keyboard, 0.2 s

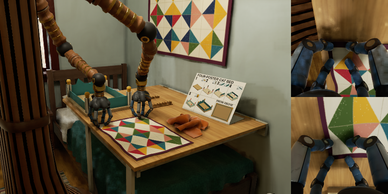R -21 624 1646, 0 100 0, -97 0 23, 51, tips 0 -35 179, 36 0 179, 0 36 179, -36 1 179. L -279 623 1487, 0 100 0, 23 0 97, 50, tips 0 35 179, 34 0 178, 0 -34 179, -34 0 178. Base. Camera 645, 0 29 96, 100 -2 0

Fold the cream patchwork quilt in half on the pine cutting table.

R> f1 thumb 0 -1 1 L> f1
